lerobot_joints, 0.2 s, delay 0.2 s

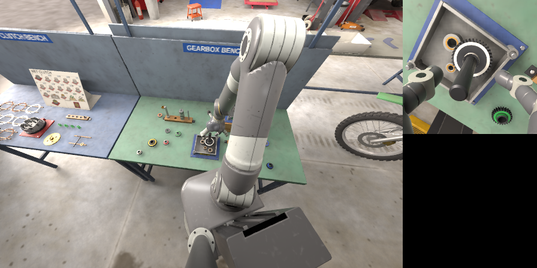R joints 30 27 12 134 6 24 50, 434 -81 123, 5 15 -99, 7 -99 -15, 68, tips 0 -47 176, 30 110 168, 0 44 178, -30 109 169. Torso joints 916. Base. Head -19 58. Camera 6 134 892, 51 -17 -84, -33 -95 0
{"j1.pos": 29.7, "j2.pos": 26.6, "j3.pos": 11.6, "j4.pos": 133.6, "j5.pos": 5.6, "j6.pos": 23.8, "j7.pos": 49.9, "grip.pos": 45, "thumb_x.pos": 0.0, "thumb_y.pos": -47.2, "thumb_z.pos": 176.0, "index_x.pos": 30.3, "index_y.pos": 109.8, "index_z.pos": 168.1, "middle_x.pos": 0.0, "middle_y.pos": 43.9, "middle_z.pos": 177.6, "ring_x.pos": -30.3, "ring_y.pos": 109.2, "ring_z.pos": 168.8, "t1.pos": 916.4, "forward.pos": 0.0, "left.pos": 0.0, "turn_left.pos": 0.0, "pan.pos": -19.0, "tilt.pos": 57.6}

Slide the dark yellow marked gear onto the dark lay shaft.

{"j1.pos": 22.6, "j2.pos": 19.9, "j3.pos": 13.4, "j4.pos": 130.6, "j5.pos": 0.0, "j6.pos": 35.9, "j7.pos": 51.1, "grip.pos": 48, "thumb_x.pos": 0.0, "thumb_y.pos": -48.9, "thumb_z.pos": 176.0, "index_x.pos": 30.3, "index_y.pos": 123.7, "index_z.pos": 157.6, "middle_x.pos": 0.0, "middle_y.pos": 47.2, "middle_z.pos": 178.5, "ring_x.pos": -30.3, "ring_y.pos": 124.2, "ring_z.pos": 157.1, "t1.pos": 916.9, "forward.pos": 0.1, "left.pos": 0.0, "turn_left.pos": 0.0, "pan.pos": -18.9, "tilt.pos": 57.6}
